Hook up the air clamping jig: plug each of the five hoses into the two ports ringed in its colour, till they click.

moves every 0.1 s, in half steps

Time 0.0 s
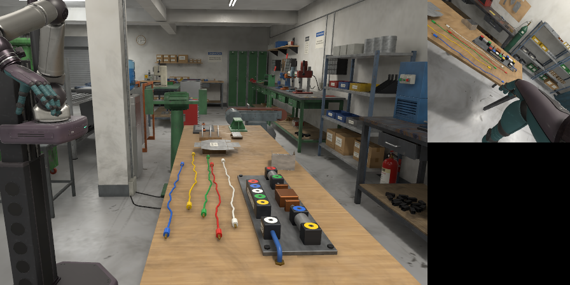C513 R371532490500600500600500496096t515488623i521606624m504606625r487607622l472604602e352451569

R499500502
Rm500498500
Ri498500500m500481499r500489501l500498501
R499498502i496500500m500456485r500458494l502476507
Ri495500500m502445462r502437467l506446496
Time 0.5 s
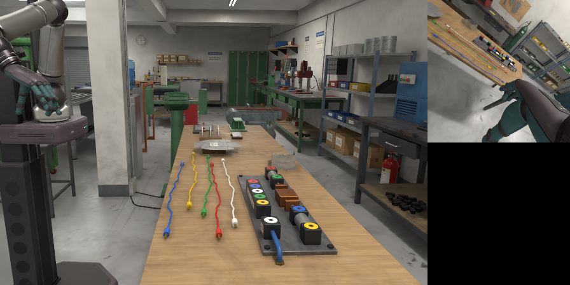C513 R371533490500600500600500496086t515488623i518605624m504572617r487577620l473589608e352451569

Rm502459456r503449447l507439468
Ri498500500m502482469r502477457l505461455
Rl501489465
Rm500499494r500500496l500500486
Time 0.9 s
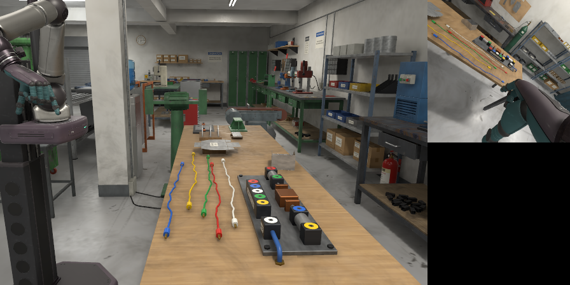C513 R371532490500600500600500496072t515488623i516605624m506543578r490539571l478538564e352451569

Rt500501500i500499500m500500495r500501495l500501493
R512506499t500512501i500489501
R530518492t500514501i500488501
R537522491t500515501i500485501
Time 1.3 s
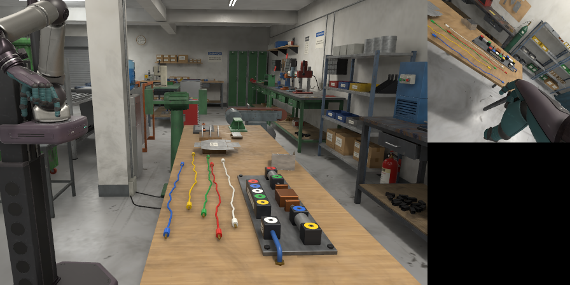C513 R374534489500600500600500496054t515500624i516594625m506543574r490540566l478539559e353451568

Rt500513500i500486500
Rt500513500i500487500
Rt500513500i500488500
Rt500512500i500488500
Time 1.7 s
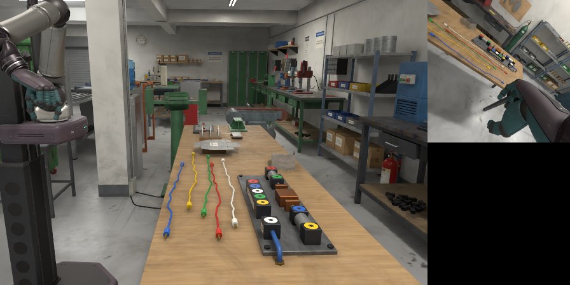C513 R376536489500600500600500496030t515515624i516577625m506543574r490540566l478539559e354452567

Rt500510500i500488500
Rt500509500i500495500
Rt500502500i500495500
Rt500503500i499497500
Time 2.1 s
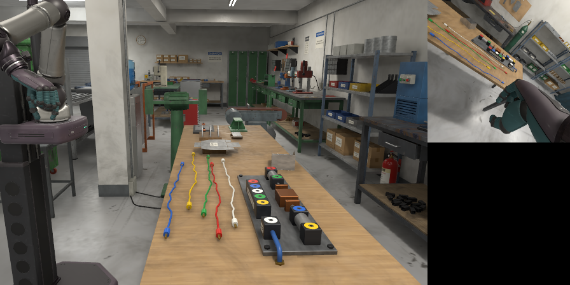C513 R376536489500600500600500496017t515524625i516569625m506543574r490540566l478539559e354452567

Rt500505499i500494499
Rt502522494i503479493m500500498r500500497l501501498
Rt501508498i501491498m500501500r500500499l501500500
Rt500496501i499506501m500500501r500500501
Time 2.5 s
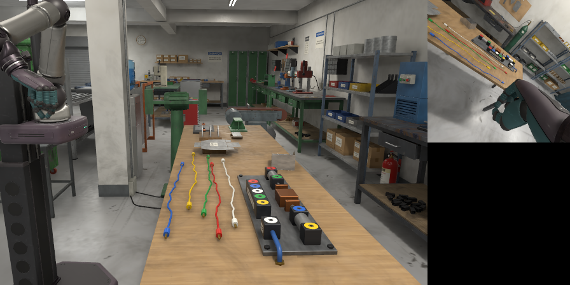C513 R376536489500600500600500496000t516537621i517555622m506544573r490540565l479539559e354452567

Ri498513504
Rt499492502r500500501l500500501 B501499500
Ri499503501 B504495500
R499498502 B509487500
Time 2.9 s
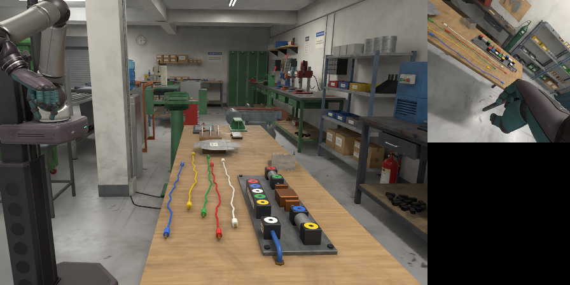C513 R377535488500600500600500496013t515527624i515566625m506543574r490540566l479539560e355452567

B515477500
B521468500
B527461499
R502502496 B531455499
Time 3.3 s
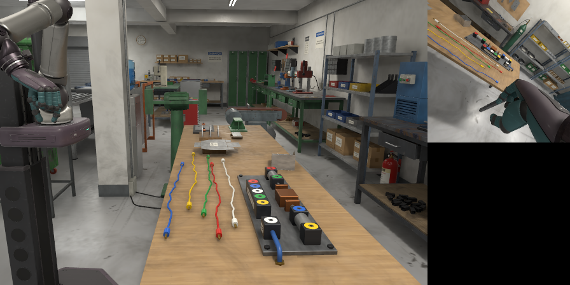C513 R384535476500600500600500496013t515527624i515566626m506543574r490540566l479539560e363452554

B534450499
B536447500
B538445500
B538444499
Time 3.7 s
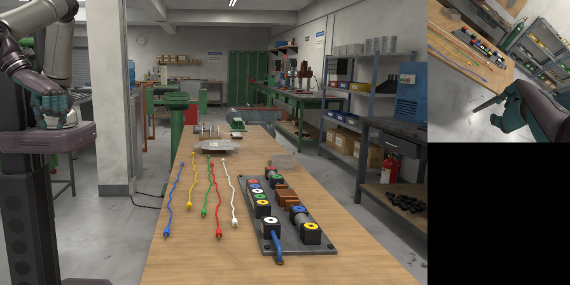C513 R401535449500600500600500496013t515527624i515566626m506543574r490540566l479539560e377452531

B538445499
B536447499
B533451500
B529457500
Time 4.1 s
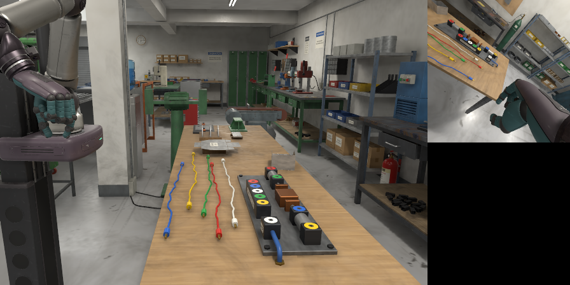C513 R415536426500600500600500496013t515527624i515566626m506543574r490540566l479539560e392452507

B525464500
B520471499
B514479499
B508488500
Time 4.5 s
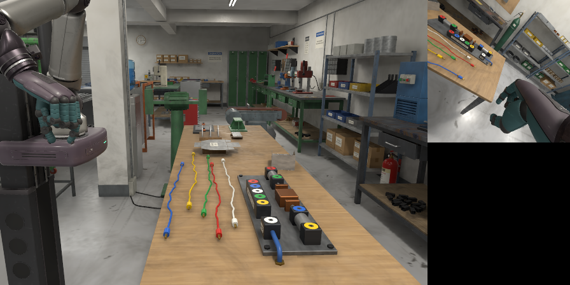C513 R422536414500600500600500496013t515527624i515566626m506543574r490540566l479539560e400452494

hold
hold
hold
hold
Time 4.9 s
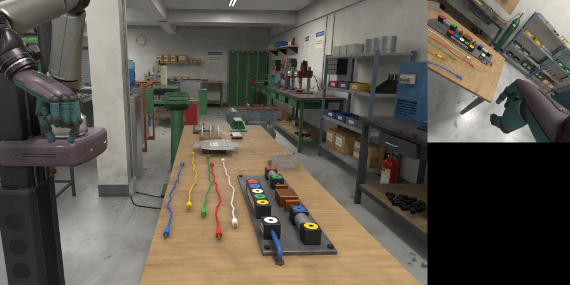C513 R422535414500600500600500496013t515527624i515566626m506543574r490540566l479539560e401452493

hold
hold
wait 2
R499500502
R504506502499500502500
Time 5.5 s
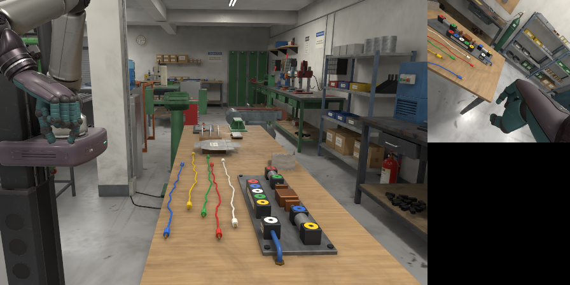C513 R422535414500600500600500496013t515527624i515566626m506543574r490540566l479539560e401452493

R513516500498502504500
R528532498498502508500
R541548497496502514500e518508495
R555564497492504516500e522510495
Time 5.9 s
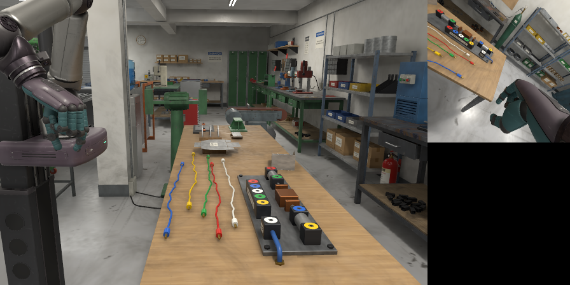C513 R425539413497600499600503495013t515527624i515566626m506543574r490540566l479539560e403453492

R566574500489504519500e526510497
R577586506485504522500e535514497
R586594510483502523500e540518499
R595598519477502520500e546520502
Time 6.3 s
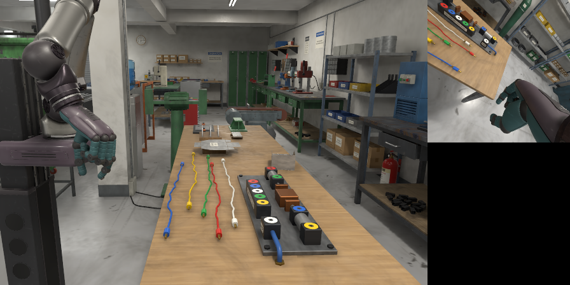C513 R439555413482598492598517492013t515527624i515566626m506543574r490540566l479539560e409455491

R603600526474500518500e549522503
R609596536468498516500e552524507
R615592548465494512500e553526510
R618586560464492505500e555528515
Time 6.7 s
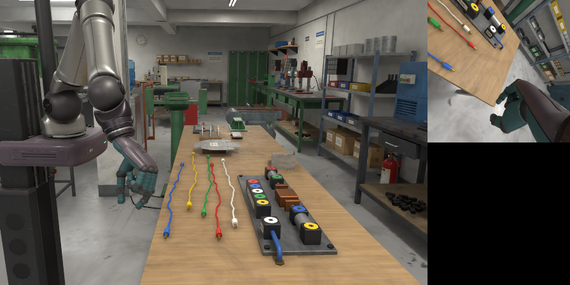C513 R455571417473594477596525489013t515527624i515566626m506543574r490540566l479539560e418460492

R618578574464490501500e554530517
R615570583465488494500
R613558593466484488500
R606548599470484484500
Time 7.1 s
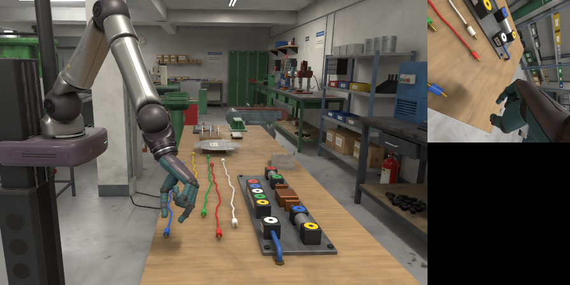C513 R477585429475586456597523490013t515527624i515566626m506543574r490540566l479539560e428465496

R595540603474484481500e541528522
R583532601478484481500e538526522
R572522596481484480500e534524521
R559516586485486480500e529520518
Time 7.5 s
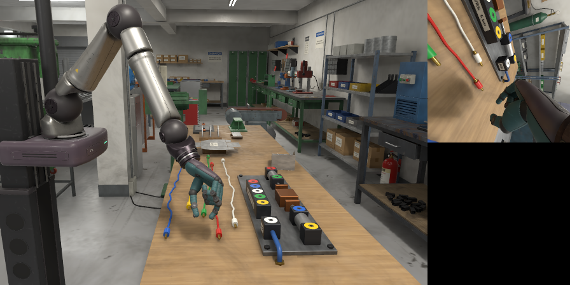C513 R496592449491580440599510498013t515527624i515566626m506543574r490540566l479539560e435470500

R545510572491488482500
R533508557493490486500
R520504538
R508502520498496495500
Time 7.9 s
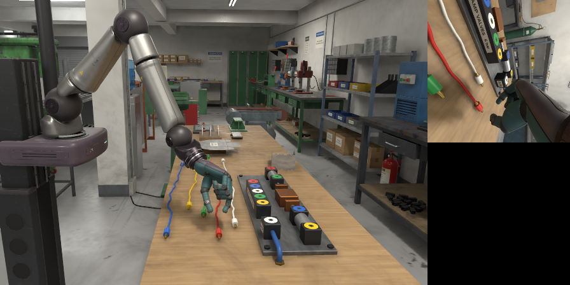C513 R503594459501577436600501503013t515527624i515566626m506543574r490540566l479539560e439472503

hold
hold
hold
hold
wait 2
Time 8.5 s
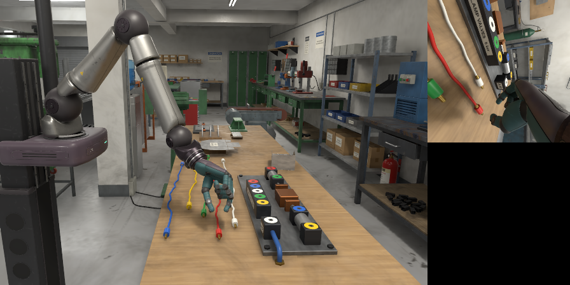C513 R504594461503577436600500505013t515527624i515566626m506543574r490540566l479539560e439473503

R496498498
hold
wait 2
R498522499
R498546499500502500500
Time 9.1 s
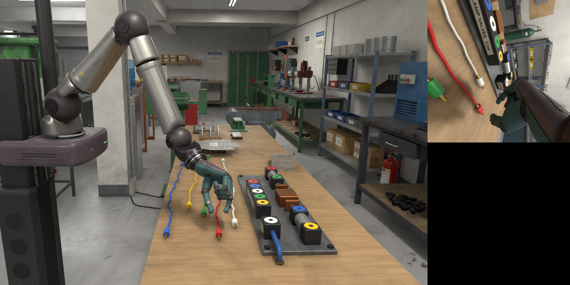C513 R503596461503577436600500505013t515527624i515566626m506543574r490540566l479539560e439473502

R496566498
R498566499t500506500i500495500
R498552499
R497536501i501494500
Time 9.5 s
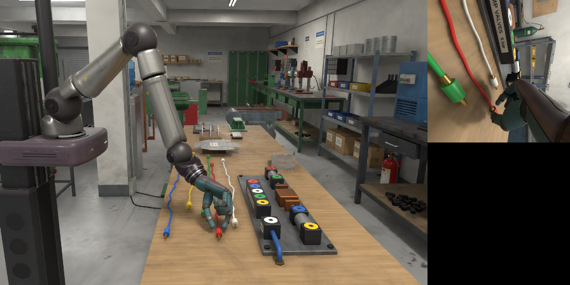C513 R503607460502577436600500504006t515532624i515562626m506543574r490540566l479539560e445482500

R497520501t500504500i501494500
R497510501t500504500i501494500
R498504499t500504500i501494500
Rt500504500i501494500
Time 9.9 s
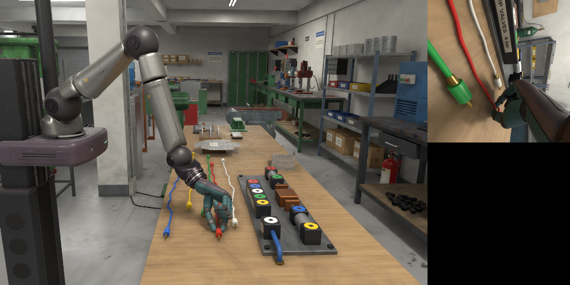C513 R504609460503576436600500504000t515535625i516557626m506543574r490540566l479539560e446484499

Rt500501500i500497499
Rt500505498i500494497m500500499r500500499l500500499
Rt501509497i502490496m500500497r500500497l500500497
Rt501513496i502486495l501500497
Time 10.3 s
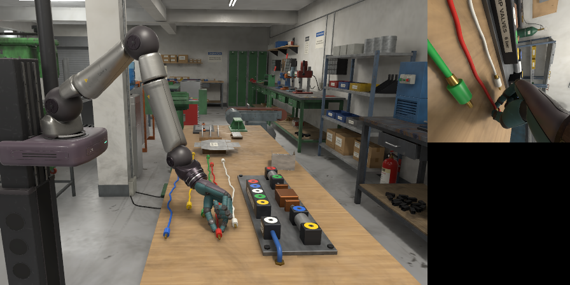C513 R504609460503576436600500504000t515536624i516556626m506543572r490540565l478539558e447484499

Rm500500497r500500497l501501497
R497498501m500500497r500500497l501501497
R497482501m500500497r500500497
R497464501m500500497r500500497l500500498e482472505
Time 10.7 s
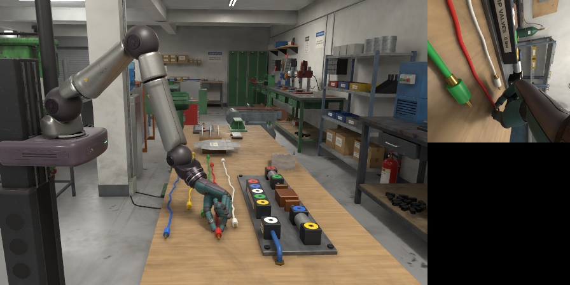C513 R503607460503577436600500504000t515536624i516555626m506543569r490540561l479540555e446483499

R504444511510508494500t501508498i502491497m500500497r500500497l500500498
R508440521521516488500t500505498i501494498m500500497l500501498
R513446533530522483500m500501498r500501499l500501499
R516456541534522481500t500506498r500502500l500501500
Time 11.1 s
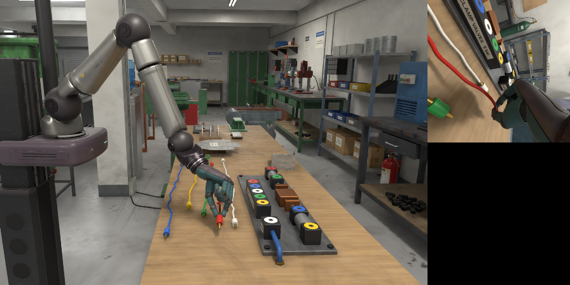C513 R505598465503584446600493494000t515535624i516555626m506544566r490541559l479541553e440475500

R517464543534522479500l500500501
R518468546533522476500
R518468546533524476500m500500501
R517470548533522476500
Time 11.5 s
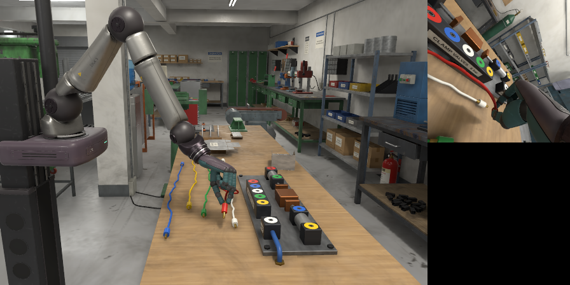C513 R509593474509593464596482477000t515535624i516555626m506545566r490542559l478541553e436471498

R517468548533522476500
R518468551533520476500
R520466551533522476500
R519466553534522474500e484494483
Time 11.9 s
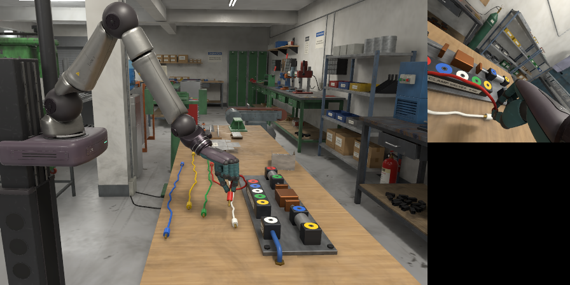C513 R513587484519596482588475460000t515535624i516555626m506545566r490542559l478541553e433469497

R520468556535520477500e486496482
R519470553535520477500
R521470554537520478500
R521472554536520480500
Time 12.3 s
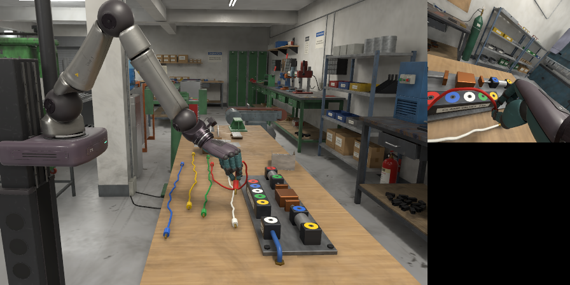C513 R517582494532595500578474444000t515535624i516555626m506545566r490542559l478541553e430468494

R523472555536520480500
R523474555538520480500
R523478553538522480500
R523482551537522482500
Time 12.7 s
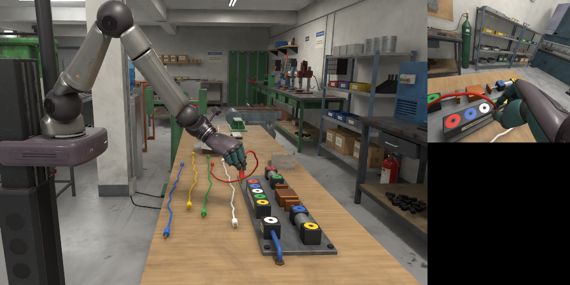C513 R522578504542589515569479430000t515535624i516555626m506545566r490542559l478541553e430468492

R523486551537522482500
R523488549537522482500
R523490549537522482500
R524492547535522481500
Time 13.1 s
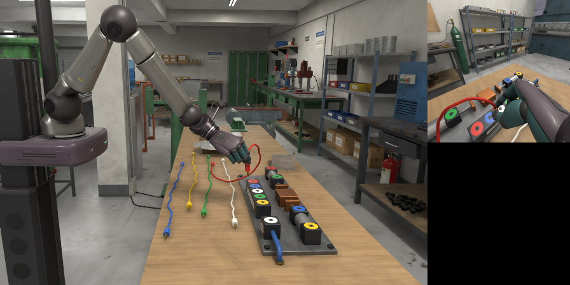C513 R527575513554579527556490418000t515535624i516555626m506545566r490542559l478541553e433472491

R523494549536522480500
R522500546534524479500e533542487
R521512545532524480500e540552490
R519526540529522481500
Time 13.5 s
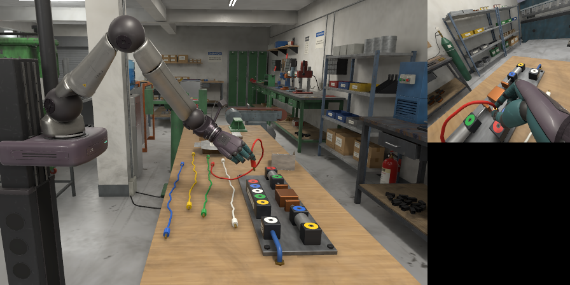C513 R532575523569563534541504409000t515535624i516555626m506545566r490542559l478541553e439478489

R511540527519514487500
R503544512510508494500
R499532502
hold
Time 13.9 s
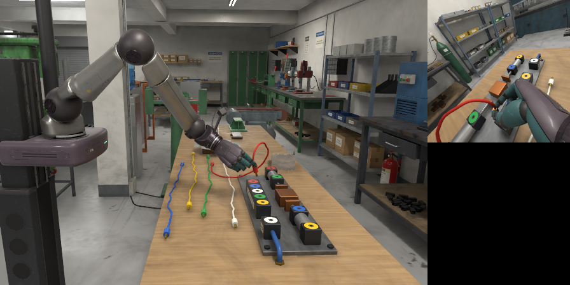C513 R534582526574558534537508407000t515535624i516555626m506545566r490542559l478541553e445487489

hold
hold
R498496499494500508500
R498494499487500518500
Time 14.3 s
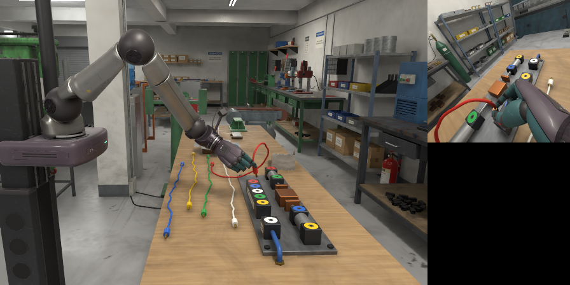C513 R533582525573559534537508407000t515535624i516555626m506545566r490542559l478541553e445487489

R500492500482500525500
R500492500481500526500
R499494502483500527500
R500492500484500525500
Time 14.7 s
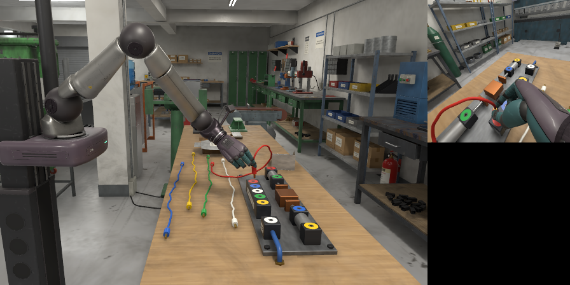C513 R533582525561575525536502407000t515535624i516555626m506545566r490542559l478541553e444482495

R499496502487500518500
hold
R498498499
hold
hold
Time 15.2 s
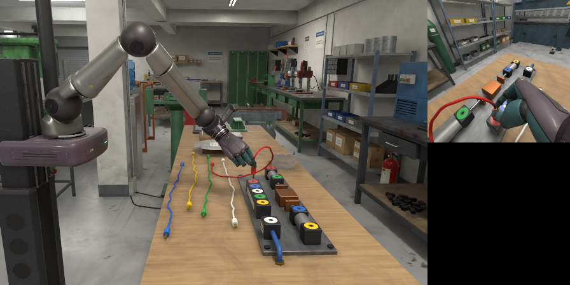C513 R533582525556580522536500407000t515535624i516555626m506545566r490542559l478541553e444481498

R498500499495500502500
R499502502489500504500
R499506502489500504500
R498510499493500501500
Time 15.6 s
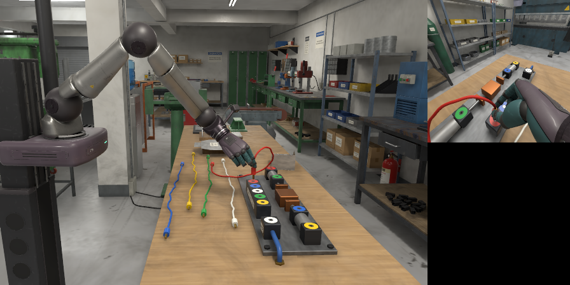C513 R533582525555581518536497407000t515535624i516555626m506545566r490542559l478541553e445482500

R499512497
R499512497
R498510499
R498510499
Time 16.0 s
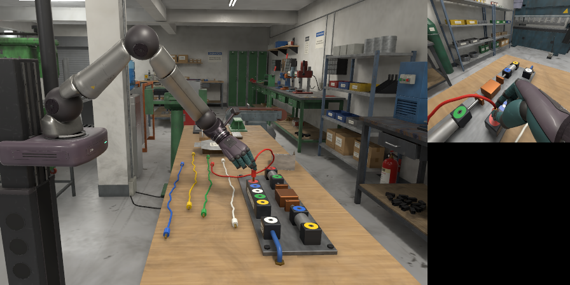C513 R534584525555582517536495407000t515535624i516555626m506545566r490542559l478541553e446483500

Ri501493498
Rt500508498i501492497
Rt500509498i501491497m500500499r500500499l500500499
Rt501511497i502490496m500500498r500501498l500501499
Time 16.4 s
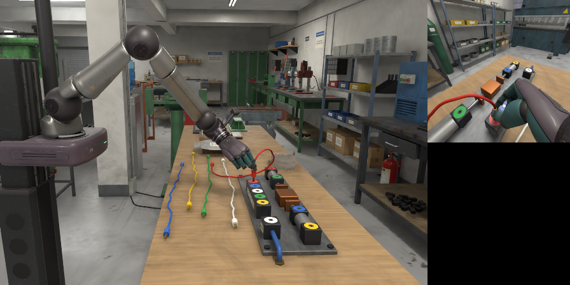C513 R534585525556581517536495407000t516535624i516554625m506545566r490542559l478541553e447483500

Ri502489496m500500497l500501498
Rt500513496i502488496r499501498
R496500498
R496494498
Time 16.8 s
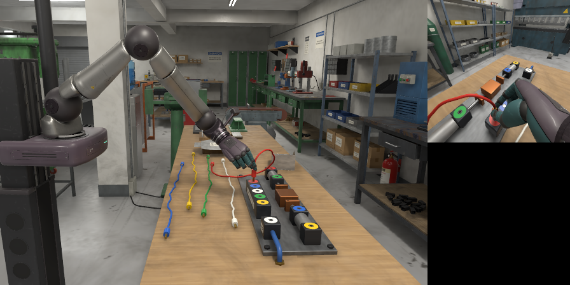C513 R534585525556581517536495407000t516535624i516554626m506545564r490543557l478542551e446483500

R498490499
R498486499
R498486499t501509498i502491497m500501499
Rt500506498i501494498m500500501
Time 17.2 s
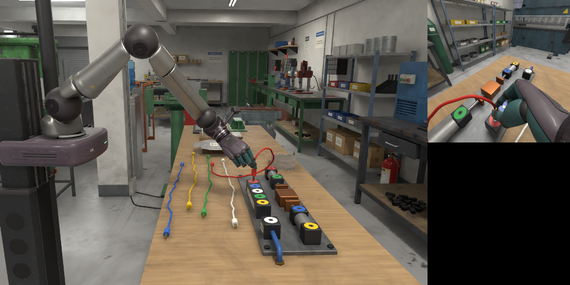C513 R534583525555582517536495407000t515536625i516554626m506545563r489543556l478542551e446482500

Rm500500502r500499501l501499501
Rm500499503r500499502l501499502
Ri501493498
hold
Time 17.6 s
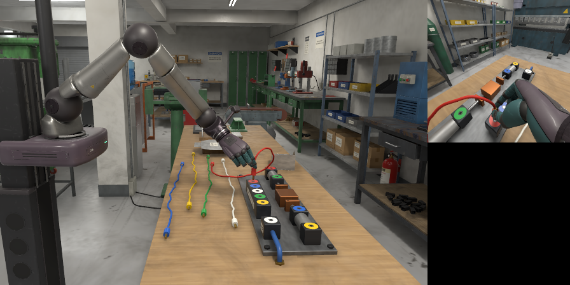C513 R534583525555582517536495407000t515535624i516555626m506544566r490542558l478541553e445482500

R498498499
R497498501502500496500
R496498500501500494500
R496502500501500494500
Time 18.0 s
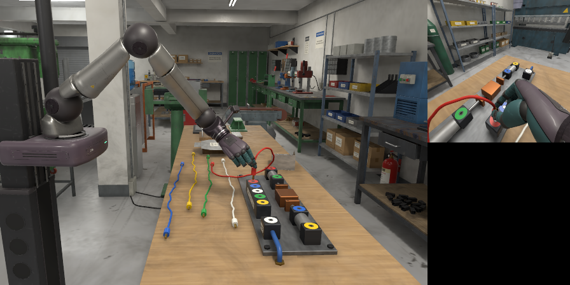C513 R534583525557581517536495407000t515535624i516555626m506544566r490542559l478541553e445482500

R496508498
R498510499
R498512499
R498510499
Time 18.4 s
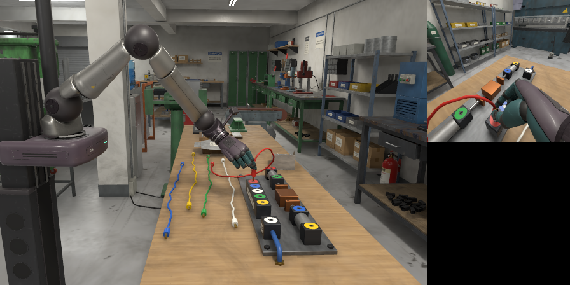C513 R534584525558580517536495407000t515535624i516555626m506544566r490542559l478541553e446483500

R496510498
R496508498t500508498i501493497m500500501r500500501
Rt500509498i501491497
Rt500510498m500500499r500500499
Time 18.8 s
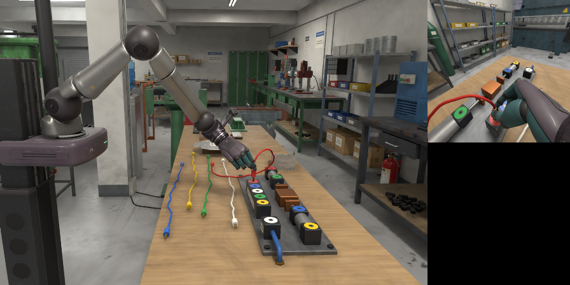C513 R533585525558579518536494407000t515535624i516554626m506544567r490542559l478541553e447484500

Rt501511497i502489496m500501497r500501498l500501499
Rt500512496i502488495m500500497l500501498
Rt500513496i502487495m500501498r500501498
hold
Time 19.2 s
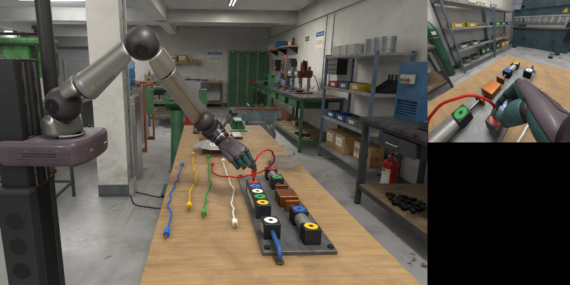C513 R534585525558579518536494407000t516536625i516554626m506545564r490543557l478542552e447484500

R498500499
R498494499m500500499
R498488499
R498484499
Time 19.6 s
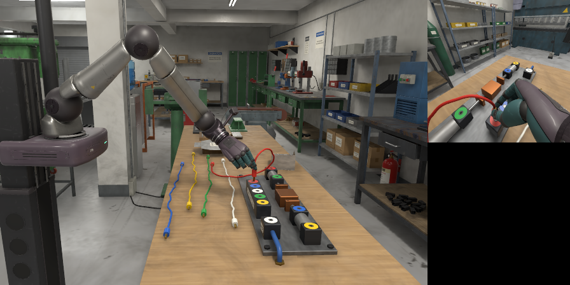C513 R534584525558580517536495407000t516536625i516555626m506545563r490543557l478542551e446483500

Rt500509497i502490497r500500499
Rt500506498i501493498m500499501r500500501
R498496499m500499502r500499501l501499501
Rm500499503r500499502l501499502
